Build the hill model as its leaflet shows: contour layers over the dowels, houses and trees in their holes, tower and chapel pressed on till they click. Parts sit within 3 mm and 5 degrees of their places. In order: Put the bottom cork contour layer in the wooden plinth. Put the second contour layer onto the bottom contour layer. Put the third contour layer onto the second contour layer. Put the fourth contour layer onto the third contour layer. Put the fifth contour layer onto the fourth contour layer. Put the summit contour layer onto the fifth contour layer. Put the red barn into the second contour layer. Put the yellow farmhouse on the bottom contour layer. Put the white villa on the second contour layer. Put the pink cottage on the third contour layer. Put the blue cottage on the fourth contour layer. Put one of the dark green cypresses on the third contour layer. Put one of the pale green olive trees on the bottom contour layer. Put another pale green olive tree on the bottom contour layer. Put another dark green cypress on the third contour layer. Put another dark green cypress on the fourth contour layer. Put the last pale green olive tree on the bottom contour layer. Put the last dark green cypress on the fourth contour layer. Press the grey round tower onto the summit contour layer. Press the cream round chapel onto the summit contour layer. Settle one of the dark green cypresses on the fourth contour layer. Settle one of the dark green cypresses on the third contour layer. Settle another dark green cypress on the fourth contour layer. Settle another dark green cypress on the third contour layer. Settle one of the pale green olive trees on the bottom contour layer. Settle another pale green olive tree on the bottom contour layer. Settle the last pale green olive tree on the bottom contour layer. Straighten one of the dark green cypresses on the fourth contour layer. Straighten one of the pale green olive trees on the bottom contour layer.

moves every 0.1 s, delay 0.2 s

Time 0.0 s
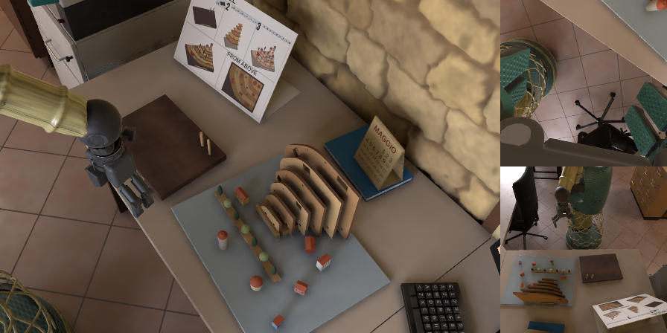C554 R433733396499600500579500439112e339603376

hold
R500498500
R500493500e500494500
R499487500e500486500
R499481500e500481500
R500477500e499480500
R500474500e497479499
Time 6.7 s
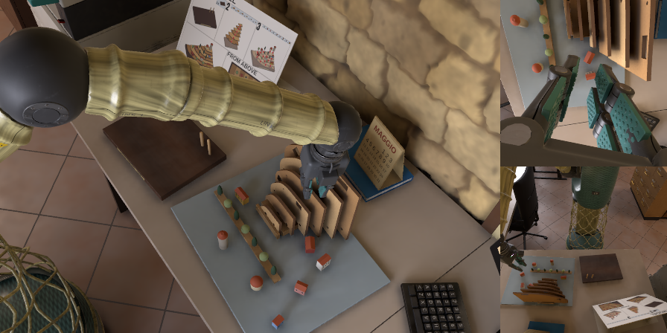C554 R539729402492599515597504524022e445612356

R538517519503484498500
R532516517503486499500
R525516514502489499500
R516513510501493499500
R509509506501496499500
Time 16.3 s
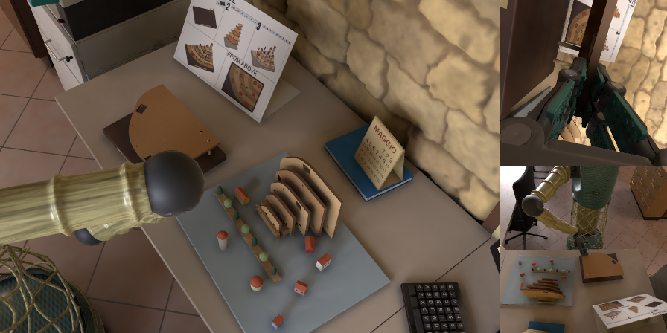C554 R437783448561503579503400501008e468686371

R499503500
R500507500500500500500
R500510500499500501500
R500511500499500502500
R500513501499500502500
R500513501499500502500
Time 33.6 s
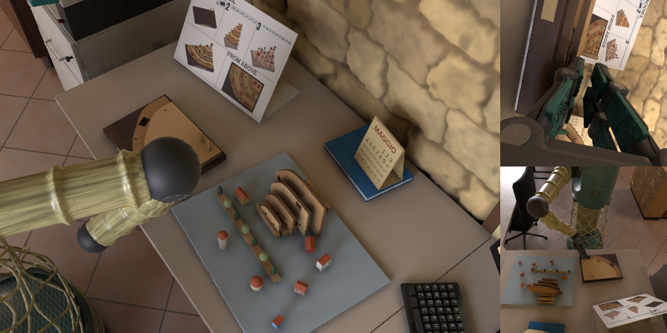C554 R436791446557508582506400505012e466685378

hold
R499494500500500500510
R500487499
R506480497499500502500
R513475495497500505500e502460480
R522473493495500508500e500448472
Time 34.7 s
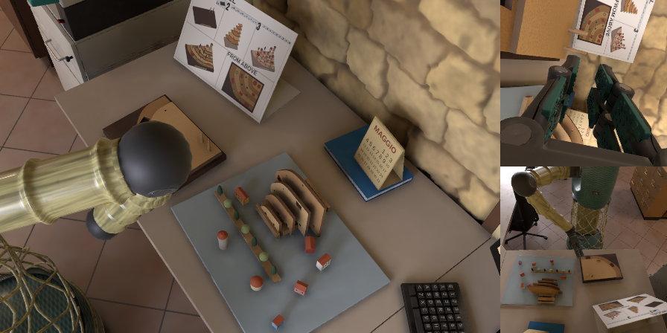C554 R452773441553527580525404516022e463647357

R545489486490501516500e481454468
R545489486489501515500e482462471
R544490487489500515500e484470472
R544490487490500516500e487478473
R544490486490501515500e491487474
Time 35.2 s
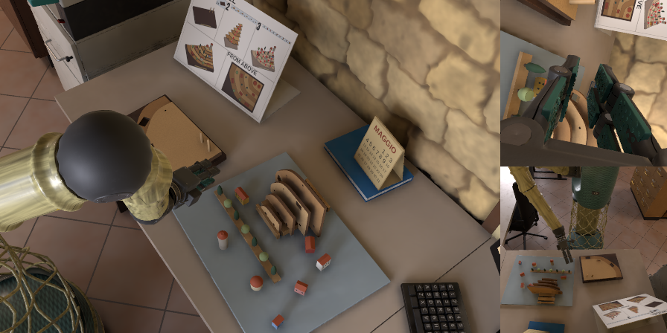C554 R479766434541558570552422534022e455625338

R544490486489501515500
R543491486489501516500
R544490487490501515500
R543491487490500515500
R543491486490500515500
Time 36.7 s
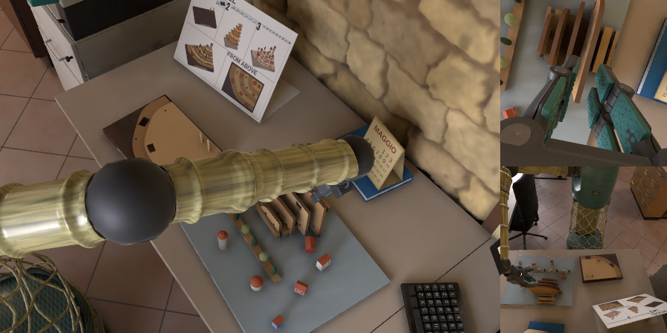C554 R542755415482594529585500553022e464646338

hold
hold
hold
hold
R499502500
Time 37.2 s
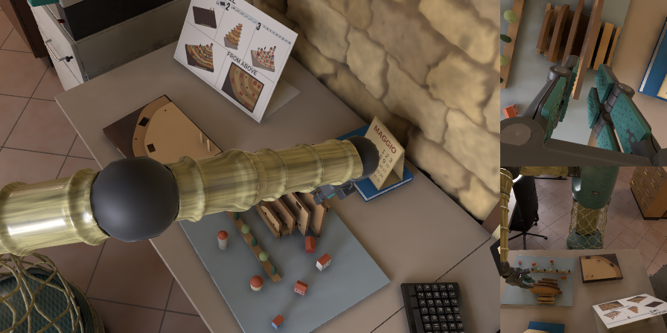C554 R543756415482594529585500553022e464646338

R499506500
R500510500
R500513501
R499516501
R499518500
R500518500
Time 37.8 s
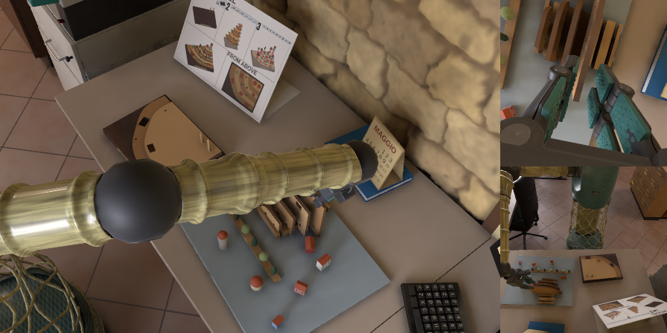C554 R543761415482594529585500553022e465650339

R500517501
R499514501
R499509500
hold
hold
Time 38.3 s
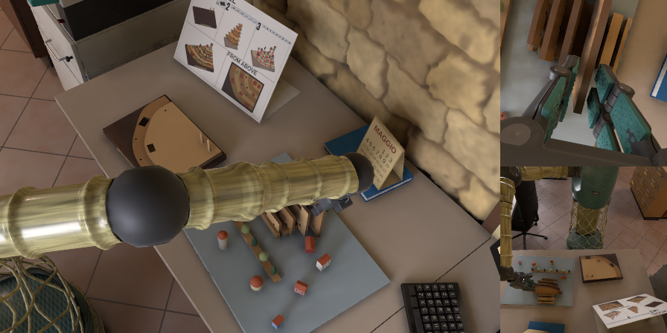C554 R543770415482594529585500553022e467655341

R500500501500500500478
hold
hold
R499499500
hold
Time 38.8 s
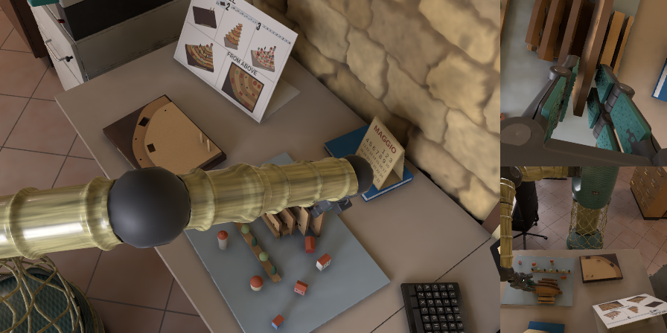C554 R543771415482594529585500553022e467655341

hold
hold
hold
hold
R500495501
R500490501
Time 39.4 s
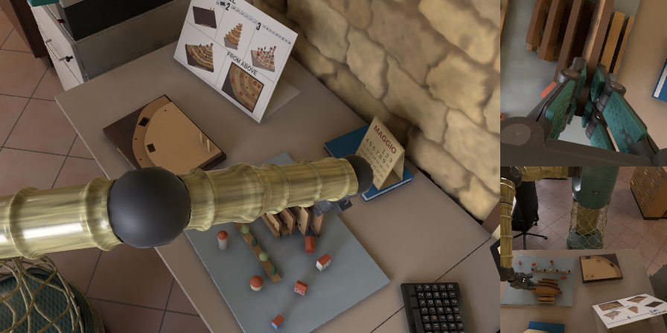C554 R543771415482594529585500553007e467655341

R499484500
R499480500
R499479500
R499483500
R500490501
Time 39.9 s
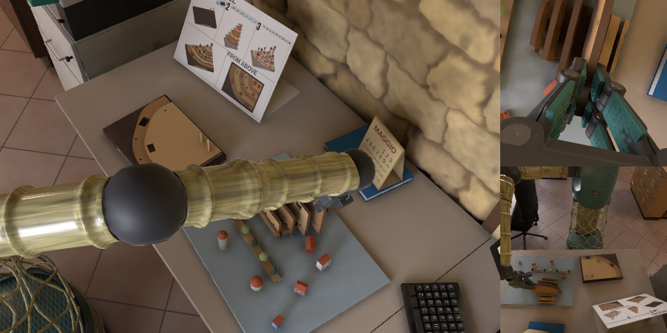C554 R543763415482594529585500553007e465650339

hold
hold
R499500500
hold
hold
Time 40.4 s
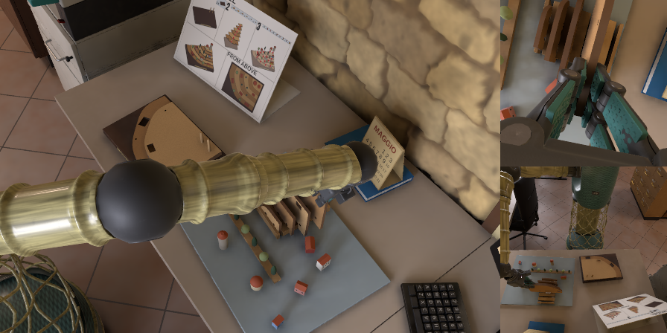C554 R543760415482594529585500553007e465649339

hold
R499499500
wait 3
R495494503502499499500
R490489505503499496500
R483483508505500493500
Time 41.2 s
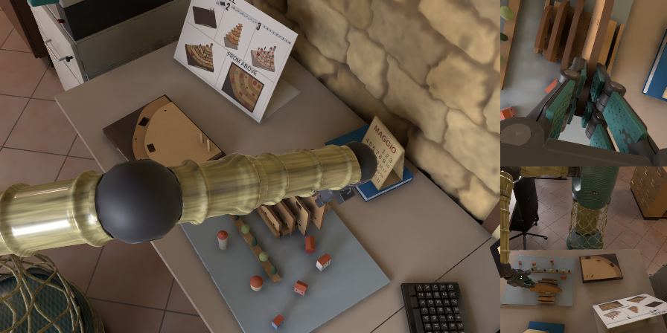C554 R542760415482594529585500553007e465648338

R475480512508499492500
R468479515511498490500
R465479517513498488500
R463478518513498487500
R462478519513498487500
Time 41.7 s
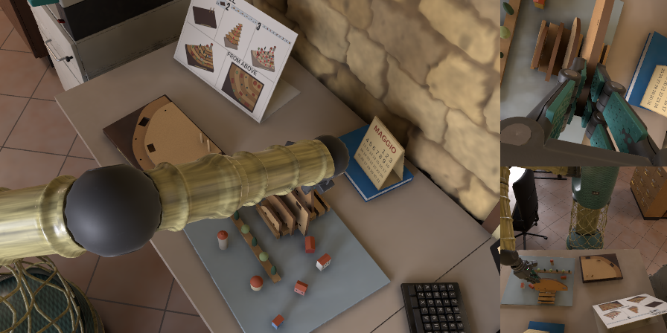C554 R528750422498589545581475553007e458634323

R462480519513497488500
R462484518513497488500
R463491518512497487500
R463498518511497487500
R462507519511497487500
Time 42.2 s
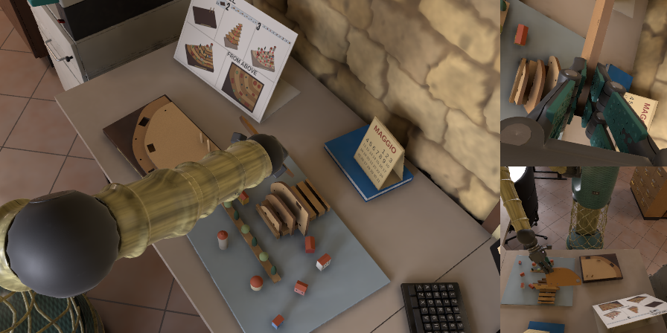C554 R509740431515575564570447547007e451626309

R462514519511498486500
R462519518510499485500e509509515
R462522518509499485500e513514521
R463522517509499485500e516518527
R463521518510500485500e518523532
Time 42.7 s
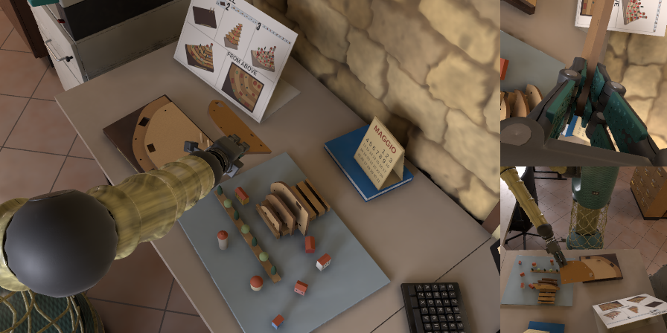C554 R488747441530555578551422536007e454629316

R462522518510501485500e520530536
R462522518509501485500e521537537
R462521518510501485500
R462522518510501485500
R465522517509501486500
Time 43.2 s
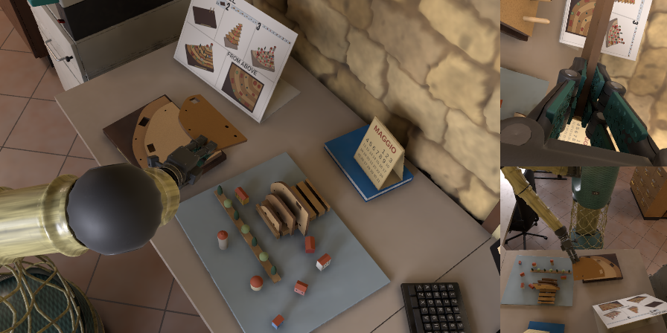C554 R465759451545527585524405518007e464646337

R470522515509501488500e512552536
R477521511507500491500e508547527
R484521507505499493500e505536521
R491518505e502526515
R497517503e501518509
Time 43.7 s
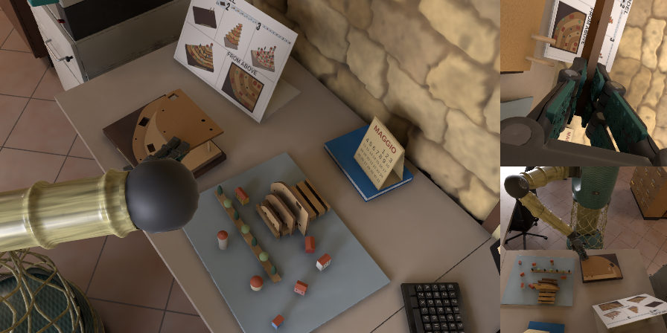C554 R451770457549506587506400504007e469670355

R500512501e501510503
R500509499
hold
hold
hold
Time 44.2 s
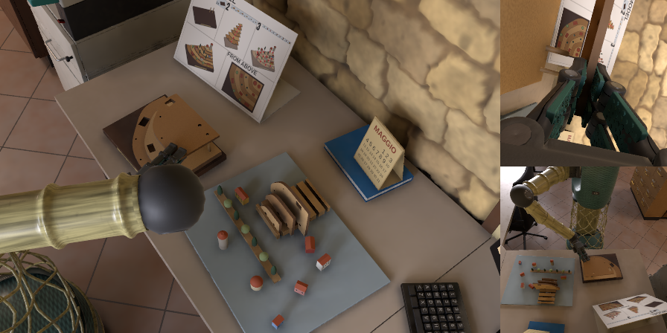C554 R449777458548504587504400503007e470676357

hold
hold
R500500501
hold
R500500500
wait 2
R500501500
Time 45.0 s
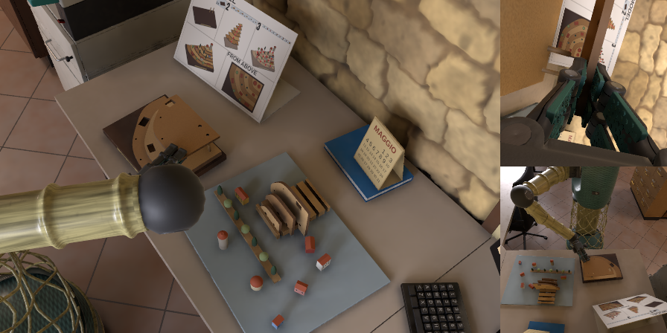C554 R449777458548505587504400503007e470676357

R500503500500500499500
R500504500
R500505500
R500505500501500500500
R500506500
R500506500
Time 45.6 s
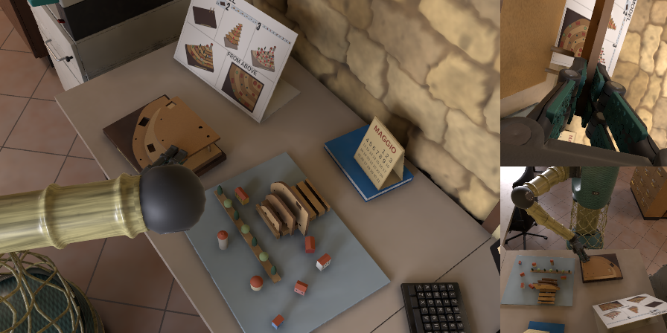C554 R450779458549504587503400503007e470678358

R500505500
R500505500
R499505500
R499504500
R500504500
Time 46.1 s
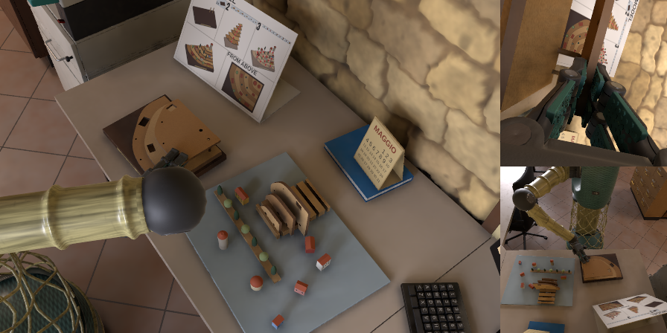C554 R450782458548503587503400502007e470681359

hold
hold
hold
R499502500499501501500
R499505501
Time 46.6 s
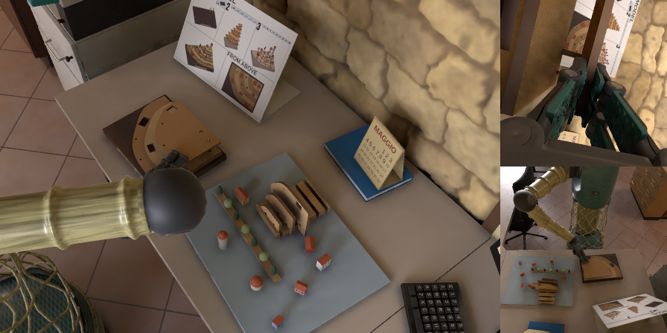C554 R450784458548503587503400502007e470682360

R500508500498500502500
R500508500498499502500e500503499
R500507500498500502500e500503499
R500506500e500502500
R500502500499500501500
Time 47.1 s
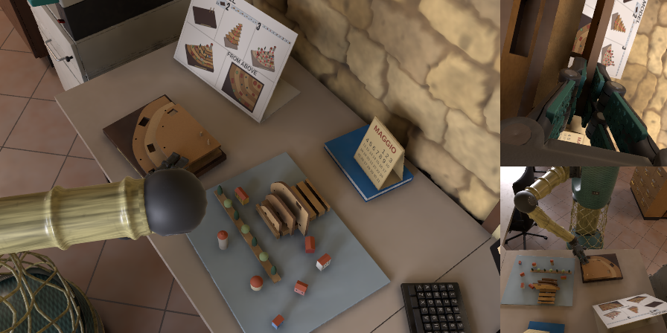C554 R450788458549508587506400506007e470684360

R500501500
hold
hold
R500500500499500501510
R500500500499500501504
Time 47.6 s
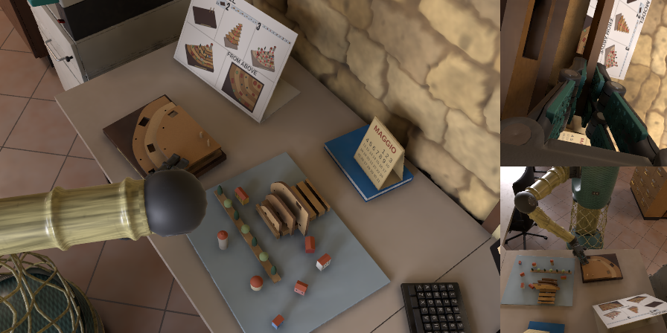C554 R450788458549508587506400506007e470684360

hold
hold
hold
R496499497
R492500494
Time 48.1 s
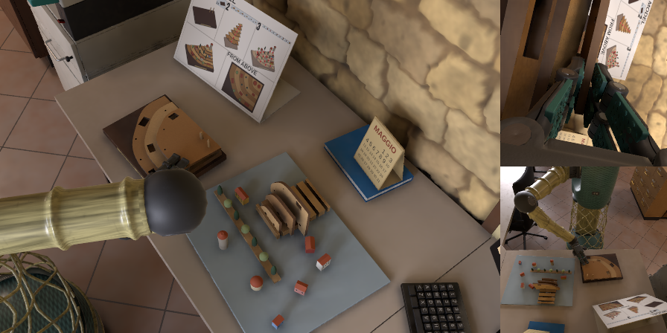C554 R450789458549509587507400507012e470683360

R487500490
R484500488
R486500489e501505495
R490500492e501506493
R495500496e502503498
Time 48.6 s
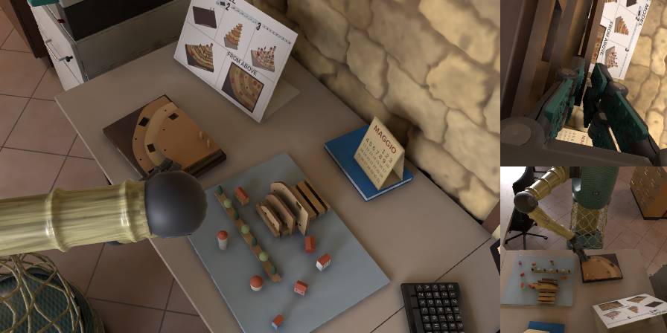C554 R443788452549509587507400507012e470685359

hold
hold
hold
R500494499500500500510
R500487499
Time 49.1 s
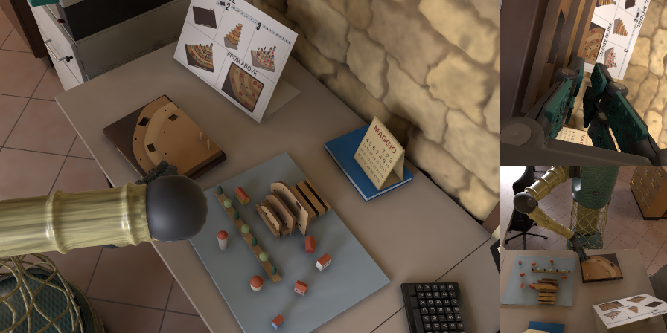C554 R442788451549509587507400506012e470685358

R504480497499500502500
R511476495497500505500e499467480
R519475492495499508500e497456471
R526475489493499511500e493447467
R533478488492498513500e490443462
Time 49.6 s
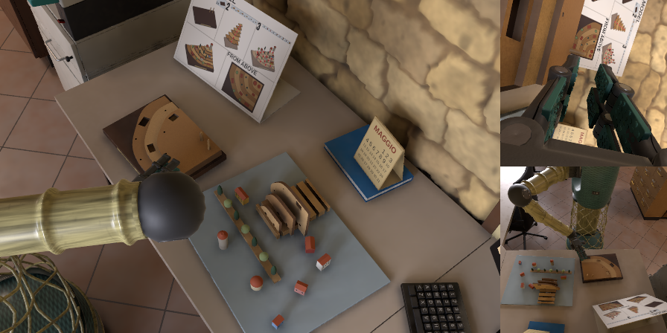C554 R447778449547516587514402511022e470671350

R536483486491497515500e486448462
R538488485491498515500e486455462
R538491485491498515500
R538493486491499516500
R537494486490499516500
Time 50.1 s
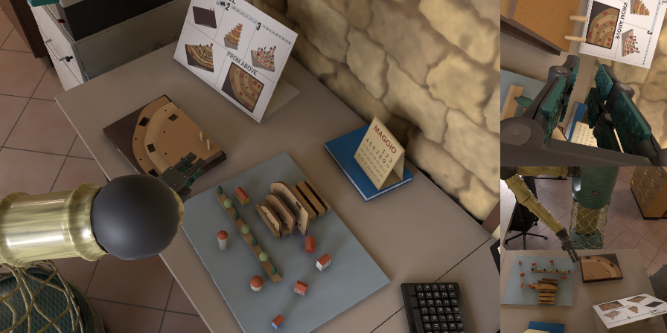C554 R467770441536541584538412527022e463645329

R537494485490500515500e489486471
R538494484490501514500e491493473
R538495485489502514500e493495480
R537495486488503514500
R537494486488503513500
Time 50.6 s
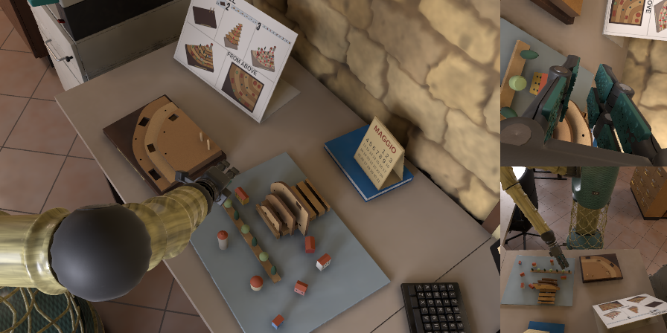C554 R490767433520567572563435543022e458639314

R537493485488503513500
R537494484487503513500
R537495485486503513500
R537495487487502513500
R537494486487502513500
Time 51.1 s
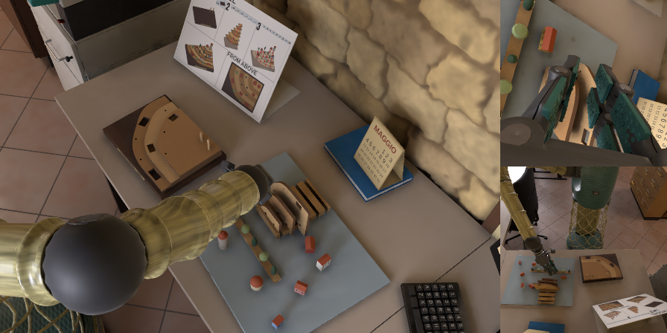C554 R510764425506584554577461550022e458639314

R536495485488501513500
R535495486490501513500
R530499489492501511500
R523501492493501509500
R515503494495501506500
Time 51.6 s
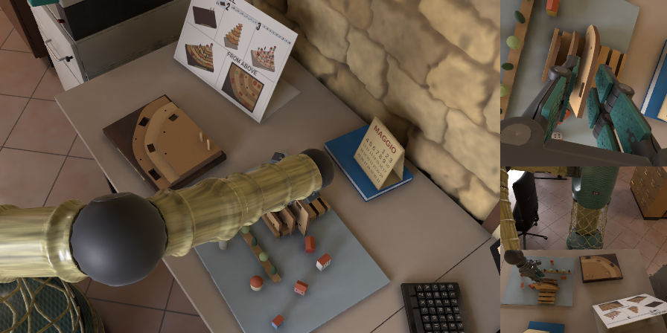C554 R530761417484592535584494553022e463646325

R508504498497500503500
R503503499
hold
hold
hold
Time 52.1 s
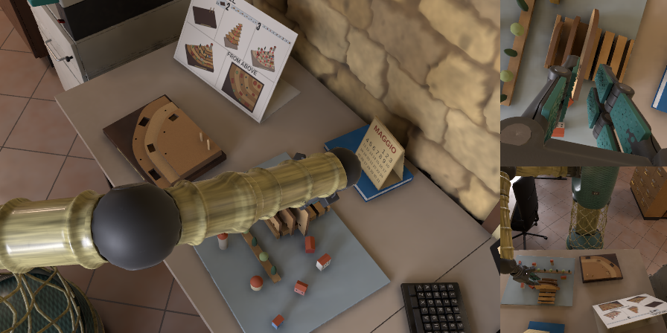C554 R534763416480593532585500553022e465650330

R499503500
R499506500
R499510500
R499514501
R499517501
R500517501
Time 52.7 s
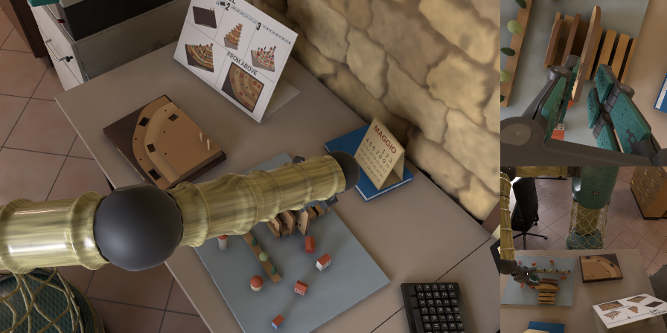C554 R534767416480593532585500553022e466652331

R500517500
R499517500
R499514500
R499510500
R499504500
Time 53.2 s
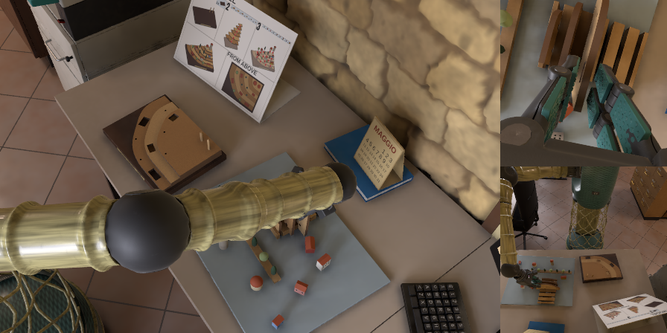C554 R534777416480593532585500553022e467658333

R499501501
hold
R500499500500500500478
R500499500
hold
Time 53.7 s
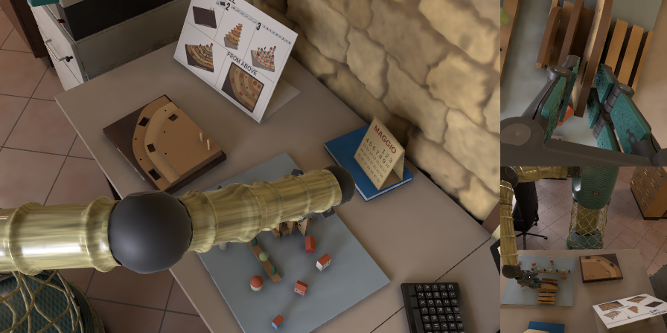C554 R534778416480593532585500553017e467659333

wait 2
R499495500
R499490500
R499484501
R500481501
R500481500
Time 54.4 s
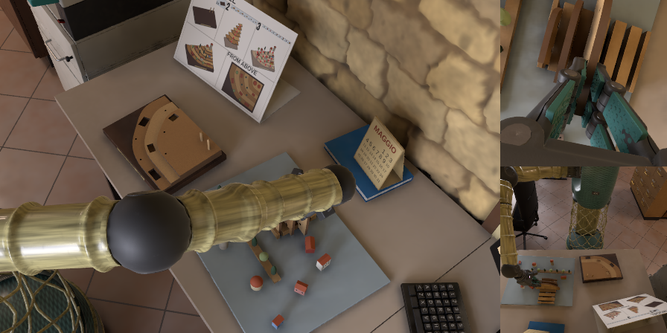C554 R534775416480593532585500553008e467656332

R499483500
R499489500
hold
hold
R500500501
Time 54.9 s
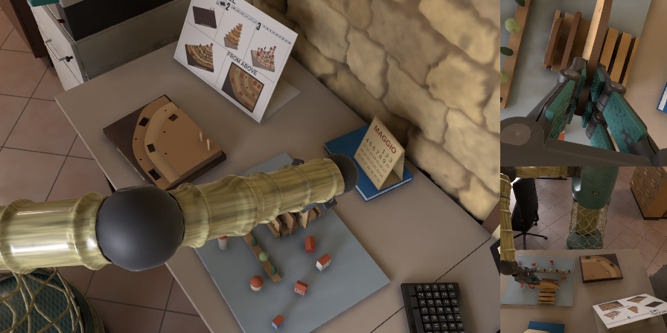C554 R533768416480593532585500553008e466652331

R499499501
R496497503502500498500
R492495505503499496500
R485494509505499494500
R480496513508499491500
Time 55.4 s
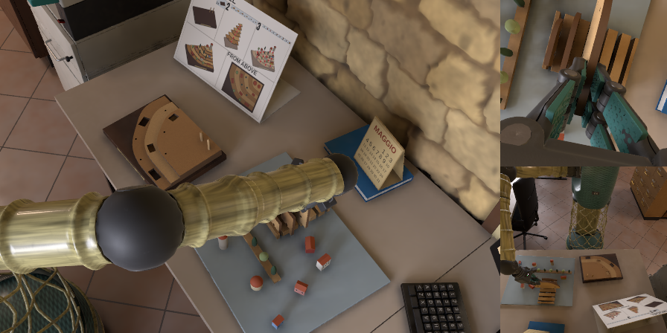C554 R533767416482592533585498553008e465651329

R474498516511499489500
R470500518512498488500
R468501520513498487500
R468501520513498487500
R468501520513497487500
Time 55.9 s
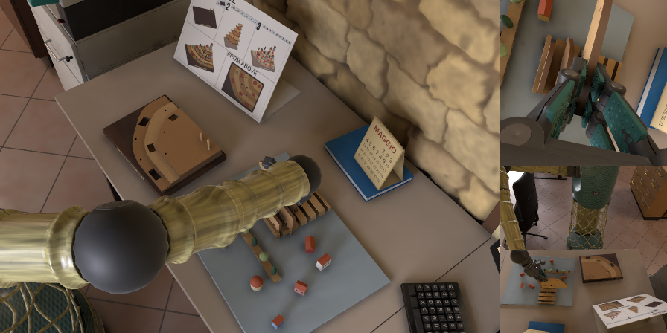C554 R520766425498587549580472553008e461645317

R468501519513497487500
R468501520513497487500
R468501520512497486500
R468502520511497486500
R468502519510498486500
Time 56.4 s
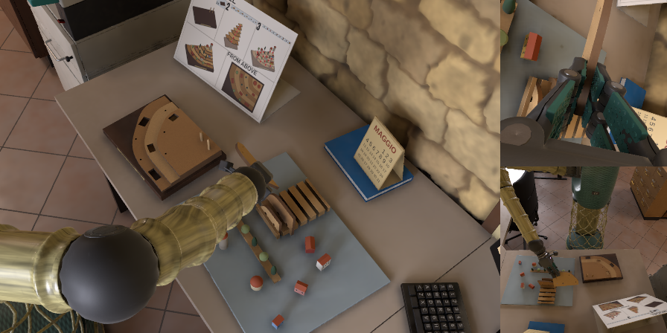C554 R500767436517569571565438545008e461646311

R468502519510499486500
R468502520510499485500e506502524
R468502520509500485500e508507527
R468501519509501485500e508510529
R468501519509501485500e509517530
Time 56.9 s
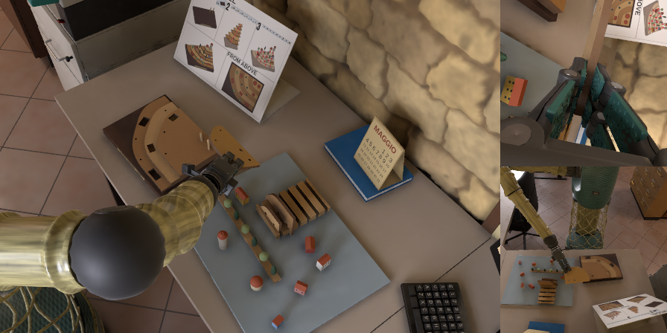C554 R484768446530550581546418533008e463647323

R469502519509501485500e510523530
R469502520510501484500e511529530
R468502520510501484500e510534532
R471503518510501486500e508534531
R474505516509501488500e507534527
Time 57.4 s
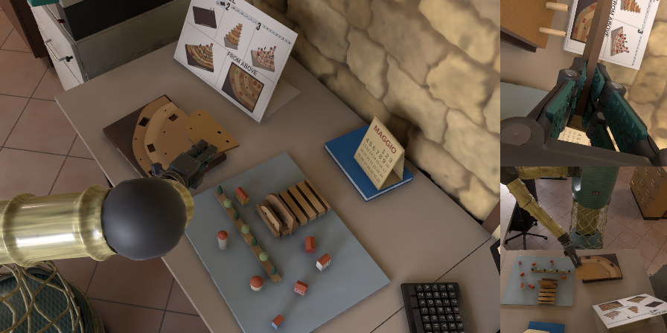C554 R465768457544521587518403515008e468659341

R480510512506500491500
R486513509504499494500
R493514505503499496500
R497514502
R499512500
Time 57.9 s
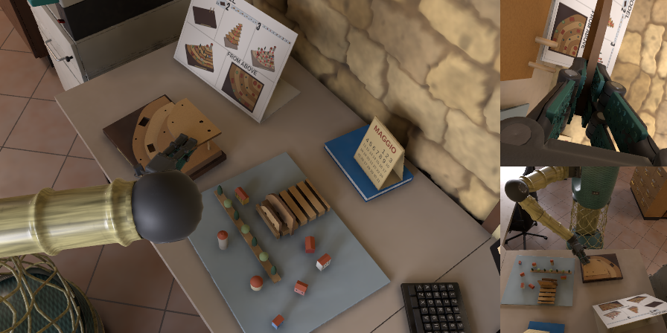C554 R456773462546506589504400504008e470674352

R500509500
hold
hold
hold
R500502500
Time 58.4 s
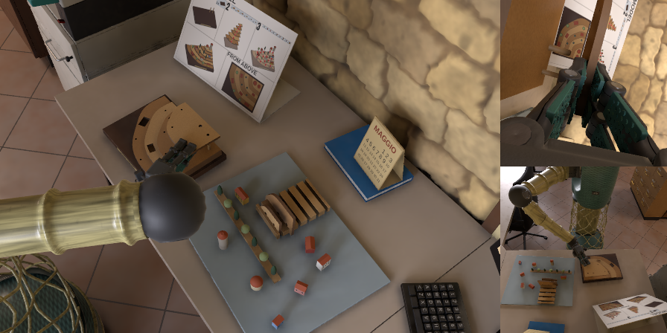C554 R455777463546505589503400504008e470677354

R500503500
R499504500
R499505500
R500506500501500500500e501509498
R500506500
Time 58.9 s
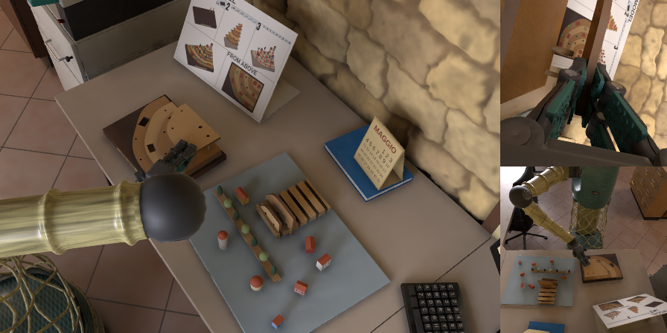C554 R455779463546504589503400504008e470678355

R500506500
R500506501
R499506501
R499505500
R500504500
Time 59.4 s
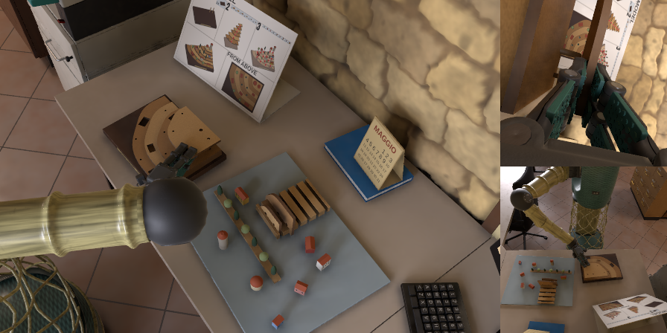C554 R455783463546504589503400503008e470682355

R500503500
R500502500
hold
hold
hold
